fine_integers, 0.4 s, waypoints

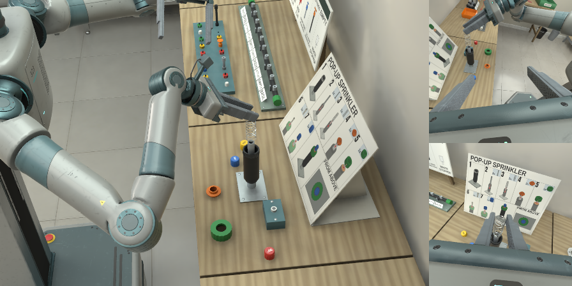R 682 -186 281, 77 20 -60, 26 -97 0, 27. L 537 93 351, -11 -81 -58, -95 -9 31, 128. Camera 522 -1356 1258, 4 74 -67, 99 -10 -5
68155,-18581,28055,-26893,-3495,-13419,2710,53674,9296,35089,17800,-13772,5840,12800

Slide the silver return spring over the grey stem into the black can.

68109,-18437,22838,-26893,-3507,-13411,2321,53663,9324,35093,17800,-13777,5851,12800
